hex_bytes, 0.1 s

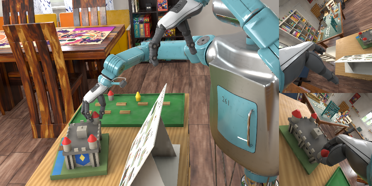R -225 612 1207, -2 100 -1, -93 -2 -37, 22, tips 15 29 124, 24 66 126, 7 65 125. L 67 260 828, 0 100 0, 90 0 44, 96, tips 15 12 123, 21 -106 124, 4 -106 125. Base. Camera 734, -3 40 92, 100 8 0

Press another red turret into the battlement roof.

7FF80081A800800800EE1800800800800800800800800800800800800800800800000800800800800800800800800800800800800
